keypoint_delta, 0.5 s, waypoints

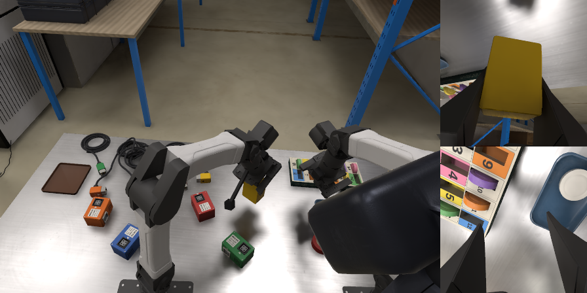R 367 715 626, 3 97 22, 49 18 -85, 75. L 113 710 577, 33 88 36, -73 -1 69, 57. Camera 817, 1 68 73, 100 -2 0

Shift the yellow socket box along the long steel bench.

R500500500500500500500500500 L478545497543501479498500469
